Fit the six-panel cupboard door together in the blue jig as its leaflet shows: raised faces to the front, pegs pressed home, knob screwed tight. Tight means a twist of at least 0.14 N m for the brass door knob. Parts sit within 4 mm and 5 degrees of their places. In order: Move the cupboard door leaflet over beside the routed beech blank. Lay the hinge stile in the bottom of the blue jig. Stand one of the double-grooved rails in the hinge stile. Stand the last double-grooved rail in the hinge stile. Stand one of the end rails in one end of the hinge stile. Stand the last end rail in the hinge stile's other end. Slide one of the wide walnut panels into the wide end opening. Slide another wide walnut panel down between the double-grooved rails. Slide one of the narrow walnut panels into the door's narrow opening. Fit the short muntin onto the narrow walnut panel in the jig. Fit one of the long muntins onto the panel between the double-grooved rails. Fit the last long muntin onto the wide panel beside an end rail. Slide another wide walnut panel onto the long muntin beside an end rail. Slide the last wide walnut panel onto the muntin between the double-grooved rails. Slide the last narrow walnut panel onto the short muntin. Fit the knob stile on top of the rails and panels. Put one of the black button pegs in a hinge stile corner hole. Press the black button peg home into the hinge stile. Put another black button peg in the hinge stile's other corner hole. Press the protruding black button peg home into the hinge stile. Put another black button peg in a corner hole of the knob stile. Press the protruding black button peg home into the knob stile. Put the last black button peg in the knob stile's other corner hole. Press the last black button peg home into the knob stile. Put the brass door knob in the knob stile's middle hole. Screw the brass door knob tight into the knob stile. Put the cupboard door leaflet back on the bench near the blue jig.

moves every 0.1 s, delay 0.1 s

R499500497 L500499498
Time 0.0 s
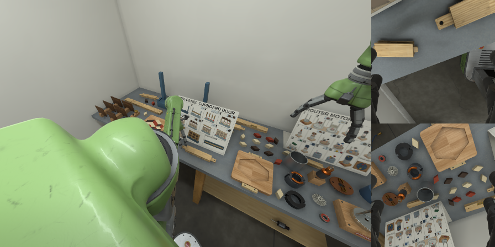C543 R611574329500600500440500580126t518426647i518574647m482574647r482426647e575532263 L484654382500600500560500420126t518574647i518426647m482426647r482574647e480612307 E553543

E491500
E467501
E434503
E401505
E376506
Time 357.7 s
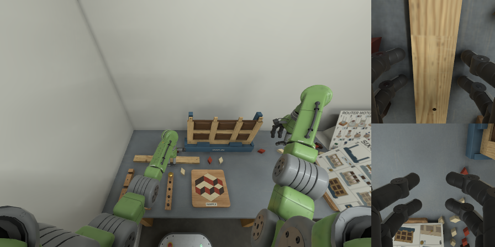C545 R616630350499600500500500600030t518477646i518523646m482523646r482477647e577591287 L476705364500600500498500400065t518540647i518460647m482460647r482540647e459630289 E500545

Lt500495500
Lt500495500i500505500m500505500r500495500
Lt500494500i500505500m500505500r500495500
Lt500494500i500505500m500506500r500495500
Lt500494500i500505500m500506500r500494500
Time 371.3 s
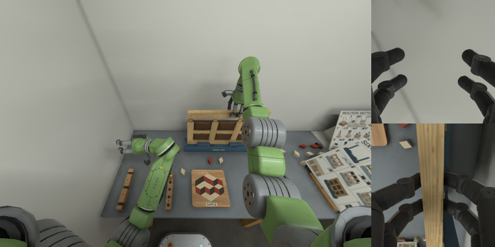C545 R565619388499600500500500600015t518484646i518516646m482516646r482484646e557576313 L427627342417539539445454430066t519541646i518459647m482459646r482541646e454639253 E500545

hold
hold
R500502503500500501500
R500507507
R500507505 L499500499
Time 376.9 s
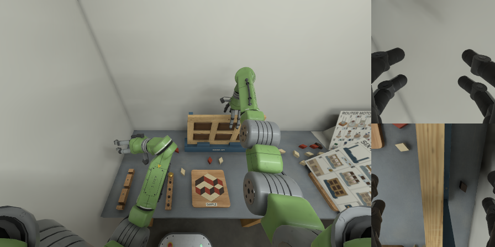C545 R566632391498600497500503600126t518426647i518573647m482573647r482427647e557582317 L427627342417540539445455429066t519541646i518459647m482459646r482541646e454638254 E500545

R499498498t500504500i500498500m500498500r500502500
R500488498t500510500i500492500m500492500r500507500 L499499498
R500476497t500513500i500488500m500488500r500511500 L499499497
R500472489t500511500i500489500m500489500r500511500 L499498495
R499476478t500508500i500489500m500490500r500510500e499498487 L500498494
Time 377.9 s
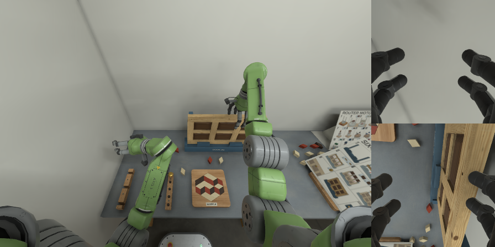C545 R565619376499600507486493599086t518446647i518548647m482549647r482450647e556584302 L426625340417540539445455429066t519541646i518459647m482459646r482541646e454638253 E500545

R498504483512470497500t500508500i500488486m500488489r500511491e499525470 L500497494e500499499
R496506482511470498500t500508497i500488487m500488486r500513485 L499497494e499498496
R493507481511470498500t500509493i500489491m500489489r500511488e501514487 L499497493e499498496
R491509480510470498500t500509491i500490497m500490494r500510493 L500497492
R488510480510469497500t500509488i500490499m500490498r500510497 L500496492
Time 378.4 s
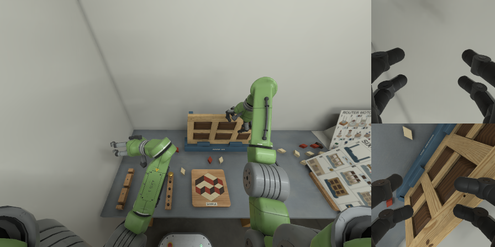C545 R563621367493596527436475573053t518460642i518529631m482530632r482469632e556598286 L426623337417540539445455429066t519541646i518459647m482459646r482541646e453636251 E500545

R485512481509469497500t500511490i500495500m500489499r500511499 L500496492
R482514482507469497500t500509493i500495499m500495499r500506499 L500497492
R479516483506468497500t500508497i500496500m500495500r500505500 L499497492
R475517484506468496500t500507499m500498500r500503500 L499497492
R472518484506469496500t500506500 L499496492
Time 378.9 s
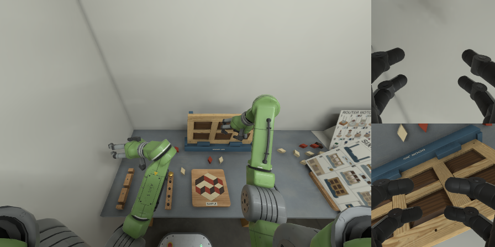C545 R554628359480592534406472522029t518474631i518520630m482519630r482480631e554611274 L427621333417540539445455429066t519541646i518459647m482459646r482541646e452636249 E500545

R470519484505469496500t500505500 L500496491
R468521485504468495500t500505500 L500496491
R465523485504468495500t500501499i500497499m500497499r500503499 L500496492
R463525485504468495500t500501500i500499500m500499500r500501500 L500496492
R461526484503468494500t500501500i500501500r500500501 L499497492
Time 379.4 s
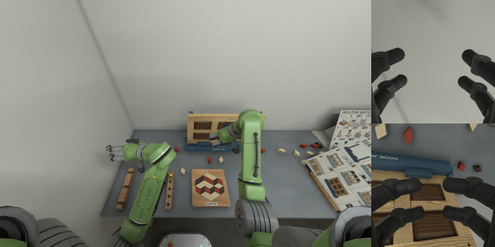C545 R536640351470591528409481464020t518481630i518517630m482517630r482483630e550620267 L427619330417540539445455429066t519541646i518459647m482459646r482541646e452636247 E500545

R460527484502469493500i500501500r500499500 L499497492
R459528483502469493500m500501500r500499500 L500496492
R459529483503469493500 L500497492
R458530482502470493500 L500497492
R459529481502471492500 L500497493
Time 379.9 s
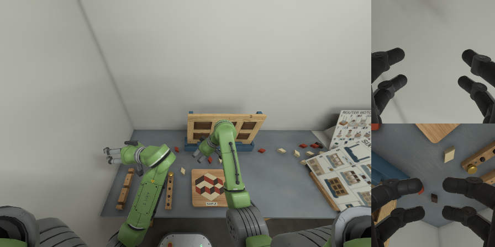C545 R515655342470594515442495418020t518482631i518518630m482518630r482482630e545628264 L427618326417540539445455429066t519541646i518459647m482459646r482541646e451636244 E500545

R460530480502471492500 L500497493
R461531479502471492500 L499497494
R462531478502471492500 L500497494
R463531476501471491500 L500497494
R464532474501471491500 L500497494
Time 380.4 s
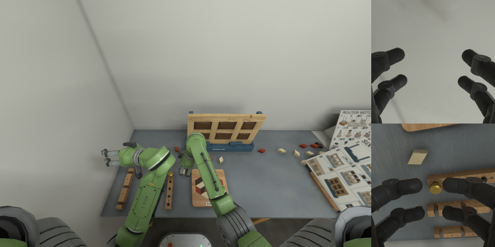C545 R494672331481598504493503400020t518482631i518518630m482518630r482482630e539634262 L427617323417540539445455429066t519541646i518459647m482459646r482541646e450636243 E500545

R467532472502471491500 L500498495
R471531472502471491500 L501498495
R478526477501473492500 L501498495
R486520483501478493500 L501498496
R493511490501488496500
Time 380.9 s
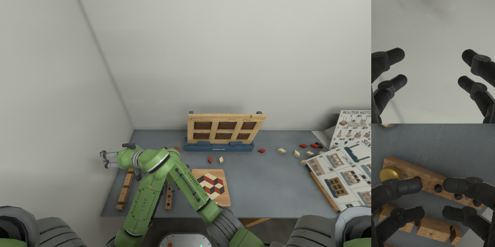C545 R480688318497600500544501410020t518482631i518518630m482518630r482482630e532638261 L427616321417540539445455429066t519541646i518459647m482459646r482541646e450636242 E500545

R498503496501496499500 L501499499
hold
hold
hold
R501499499
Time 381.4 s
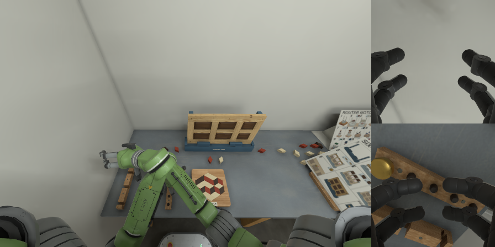C545 R478690316500600501550501413020t518482631i518518630m482518630r482482630e531639260 L427616321417540539445455429066t519541646i518459647m482459646r482541646e449636242 E500545

hold
R502499500 L502499498
hold
hold
hold
R501511499e501497499 L500500499e498494497
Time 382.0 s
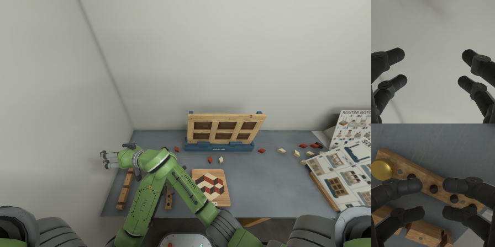C545 R479690317500600501550501413020t518482631i518518630m482518630r482482630e531639260 L427615321417540539445455429066t519541646i518459647m482459646r482541646e450636242 E500545

R501522499e502500498
R501526499
R501524498
R500518499
R500513499
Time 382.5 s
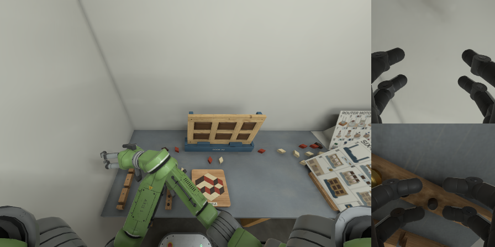C545 R479702317500600501550501413020t518482631i518518630m482518630r482482630e532641260 L427617321417540539445455429066t519541646i518459647m482459646r482541646e449636241 E500545

R501507499
R501502499 L501499498
Rm500500501
hold
Rt500503500i500498500m500498501r500502500
Rt500505500i500495500m500496501r500505500
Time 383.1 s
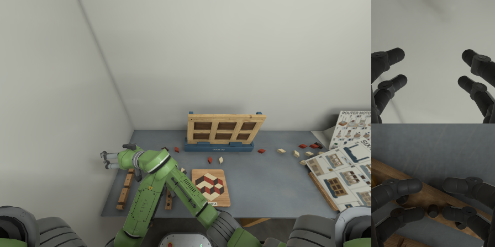C545 R479704317499600501550501413020t518482631i518518630m482518630r482482630e532642260 L427617321417540539445455429066t519541646i518459647m482459646r482541646e449636241 E500545

hold
Rt500504500i500495500m500496500r500505500
Rt500503500i500495500m500496500r500505500
Rt500503500i500495500m500500501r500499500
Rt500503500i500495500r500499500
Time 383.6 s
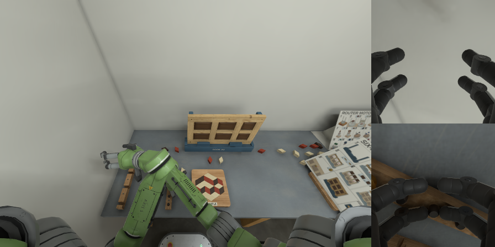C545 R479704317499600501550501413008t518488631i518512630m482514630r482487631e532642260 L427617321417540539445455429066t519541646i518459647m482459646r482541646e449636241 E500545

Rt500504500i500495500m500501500
Rt500504500i500495500
Rt500504500
Rt500504500
Rt500500498i500497498m500498499r500503499
Rt500500498m500497499
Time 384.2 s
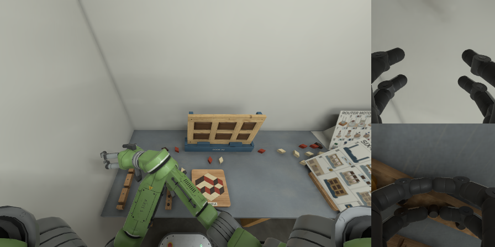C545 R479704317499600501550501413000t518493631i518506631m482514630r482486630e532642259 L427617321417540539445455429066t519541646i518459647m482459646r482541646e449636241 E500545

Rt500501498i500495497m500496499r500504499
Ri500496498
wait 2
R500496499
R500491499
R500487499
R501486499m500497499
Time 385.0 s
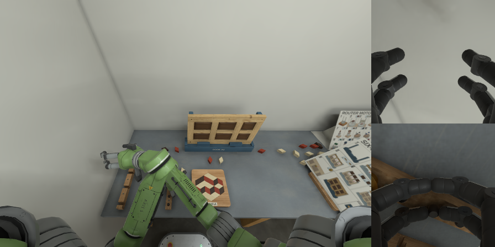C545 R479703316500600501550501413000t518492630i518505630m482513630r482487630e532641259 L427617321417540539445455429066t519541646i518459647m482459646r482541646e449636241 E500545

R501481499
R502475501502501498500i500497499
R512473508510502492500
R522472517518503486500
R531473523520502484500t500501499
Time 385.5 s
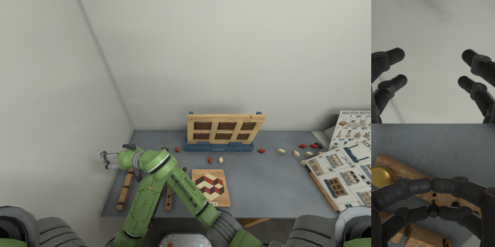C545 R481692318504600508549505413000t518492630i518505631m482513630r482487630e532639258 L427617321417540539445455429066t519541646i518459647m482459646r482541646e449636241 E500545

R535474528521501484500i500498498
R537478530521501484500
R537479532521500484500
R537482535522498484500
R535486537524496483500
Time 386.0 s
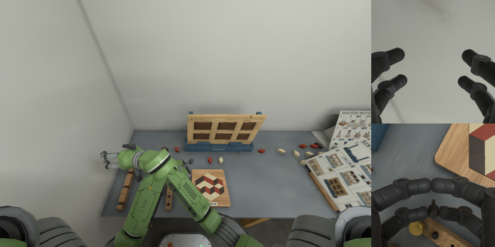C545 R499679334530586542551523417000t518492630i518505630m482513630r482487630e534641255 L427617321417540539445455429066t519541646i518459647m482459646r482541646e449636241 E500545

R529492538525493483500
R522497539526490483500
R513504540526487483500
R505510539524485483500
R498514537522483484500
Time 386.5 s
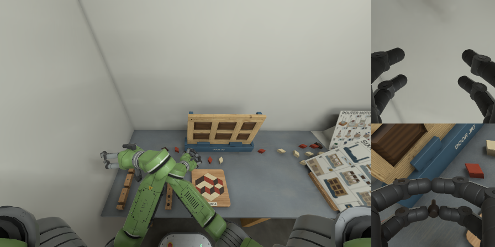C545 R513675357542548577569537438000t518492630i518505630m482513630r482487630e539646252 L427617321417540539445455429066t519541646i518459647m482459646r482541646e449636241 E500545

R494516535519482486500
R491516531516481488500
R491515527513481489500
R493512523511481489500
R495510519509482490500
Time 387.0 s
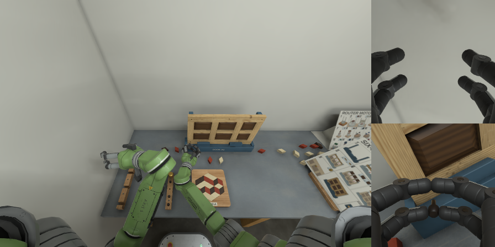C545 R510681375523512596591532474000t518492630i518505630m482513630r482487630e538648256 L427617321417540539445455429066t519541646i518459647m482459646r482541646e449636241 E500545

R497507513506485492500
R499505508504488494500
R500503504502492497500
hold
hold
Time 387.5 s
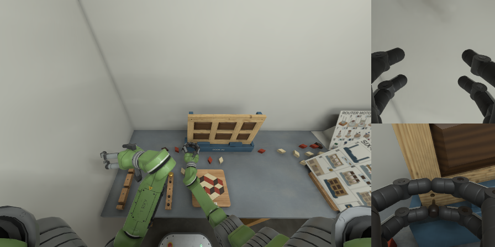C545 R507684382501500600598521499000t518492630i518505630m482513630r482487630e539649259 L427617320417540539445455429066t519541646i518459647m482459646r482541646e449636241 E500545

hold
hold
R501499501
R501499504
R500499505
R500499504499500499500
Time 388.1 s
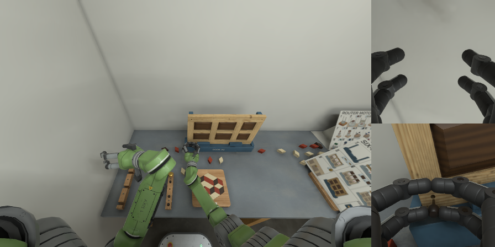C545 R508684383500500600598522500000t518492630i518505630m482513630r482487630e539649260 L427617321417540539445455429066t519541646i518459647m482459646r482541646e449636241 E500545

R500499502
hold
hold
hold
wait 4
R499500501
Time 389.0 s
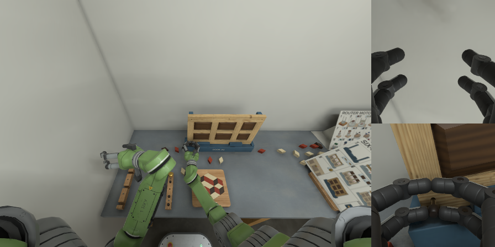C545 R507684385500501600598521500000t518492630i518505630m482513630r482487630e538648261 L427617320417540539445455429066t519541646i518459647m482459646r482541646e449636241 E500545

R499500502
R499500502
R500500502
hold
hold
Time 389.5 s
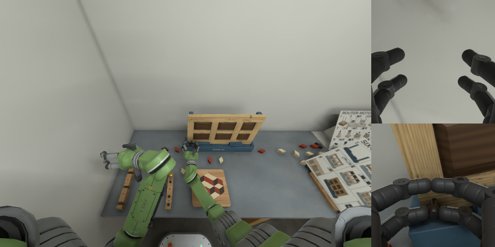C545 R507684386500501600598521500000t518492630i518505630m482513630r482487630e538648262 L427617320417540539445455429066t519541646i518459647m482459646r482541646e449636241 E500545

hold
hold
R501498501
R501498502
hold
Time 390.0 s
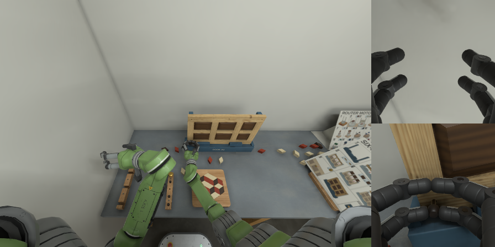C545 R507684387500501600598521500000t518492630i518505630m482513630r482487630e538648263 L427617320417540539445455429066t519541646i518459647m482459646r482541646e449636241 E500545

R501499500
hold
hold
hold
Rt500499499i500501499m500499499r500501499
Rt500493500i500508500m500502500r500498500
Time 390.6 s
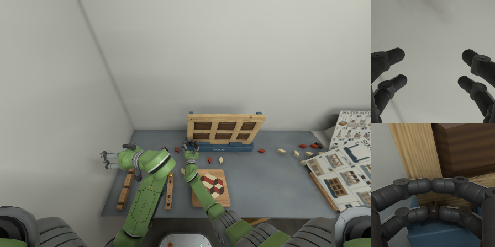C545 R507684387500501600598521500000t518492630i518505630m482513630r482487630e538648263 L427617321417540539445455429066t519541646i518459647m482459646r482541646e449636241 E500545

Rt500490501i500513501m500504501r500495501
Ri500512501m500505501
Rr500496500
Rt500499500i500503500m500502500r500498500
hold
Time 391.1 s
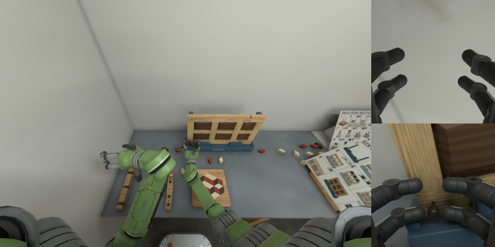C545 R507684387500501600598521500020t518482631i518518631m482518631r482482631e538648263 L427617320417540539445455429066t519541646i518459647m482459646r482541646e449636241 E500545

R500499498
R500499492
R500499487
R501500489
hold
hold
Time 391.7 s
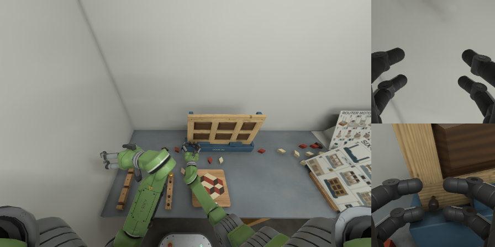C545 R507684384500501600598521500020t518482631i518518631m482518631r482482631e539649260 L427617320417540539445455429066t519541646i518459647m482459646r482541646e449636241 E500545

hold
R500499499t500504500i500497500m500497500r500503500
Rt500506500i500495500m500495500r500505500
Rm500495500r500505500
Rt500504500i500495500m500495500r500505500
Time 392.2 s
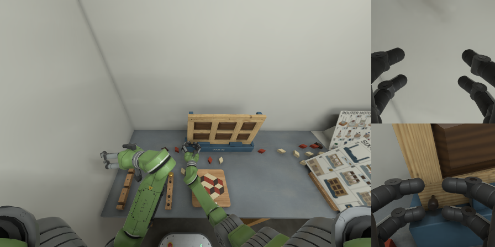C545 R507684383500501600598521500015t518485631i518516631m482516631r482484631e539649259 L427617320417540539445455429066t519541646i518459647m482459646r482541646e449636241 E500545

Rt500503500i500495500m500495500r500505500
Ri500495500m500495500r500505500
Rt500503500i500495500m500495500r500505500
Rt500504500i500495500m500495500r500505500
Rt500504500i500495500m500495500r500505500
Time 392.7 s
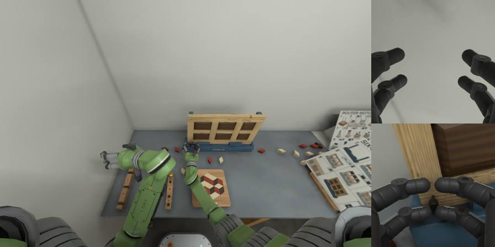C545 R507684383500501600598521500003t518490631i518509631m482509631r482491631e539649259 L427617321417540539445455429066t519541646i518459647m482459646r482541646e449636241 E500545

Rt500504500
R500499500t500503497i500494496m500494496r500507496
R500500503t500502498i500495497m500495497r500505497
R500500507t500502498
R500500508
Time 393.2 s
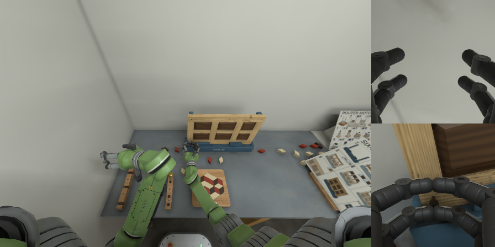C545 R507684384500501600598521500000t518493630i518506630m482506631r482494631e538649260 L427617321417540539445455429066t519541646i518459647m482459646r482541646e449636241 E500545

R500499509m500496498
R500499509i500496498r500504498
R500499509t500502499m500497499r500503499
R501499511i500497498r500503499
R501499512
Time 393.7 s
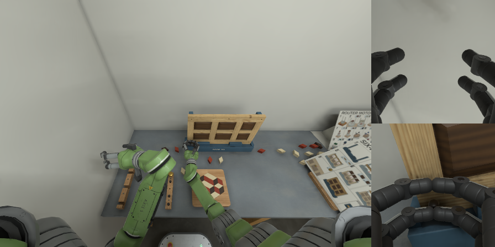C545 R507684388500501600598520500000t518493630i518506630m482506629r482494629e537648265 L427616321417540539445455429066t519541646i518459647m482459646r482541646e449636242 E500545

R500499510
Rt500501499m500498500r500503500
hold
hold
R501499498t500500499i500499499m500499501r500501501 L498500502
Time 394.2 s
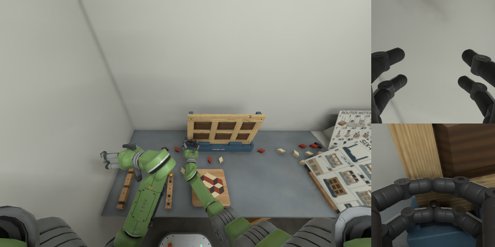C545 R507684390500502600598520500000t518493630i518506630m482506628r482494628e537647266 L427616321417540539445455429066t519541646i518459647m482459646r482541646e449636242 E500545

R501499489501500501500t500495500i500505500m500505502r500495502 L496500500
R499499485498503503500t500490500i500511500m500511501r500488501 L495500498
R498498483494506506500t500489501i500513501m500513501r500487501 L495500495
R496497478491508508500t500493500m500509501 L494499493
R494498473489509509500i500505500r500496500 L494498493
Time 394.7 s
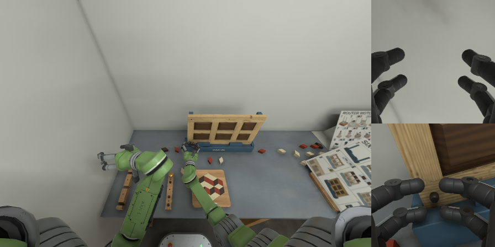C545 R507684382505508600596526493017t518483631i518516631m482517630r482483630e538648259 L425617319417540539445455430066t519541646i518459647m482459646r482541646e448636238 E500545

R492499470488510510500r500499500 L493499494
R490501467487511512500 L492500495
R488502461485512513500 L491500496
R487502456483513514500m500499500 L491499495
R486502452482514514500t500501500i500499500r500501500 L491499494
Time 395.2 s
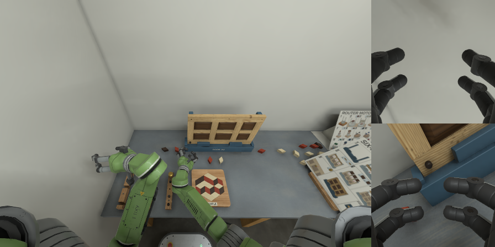C545 R502686364519534592585540467022t518481630i518519630m482519631r482481631e540647251 L420617317417540539445455429066t519541646i518459647m482459646r482541646e447636236 E500545

R485501449481515515500 L490499493
R485501449481516515500 L490500493
R485501449481516515500 L490499493
R485502450481516515500 L491499493
R486502450480516516500 L491499494
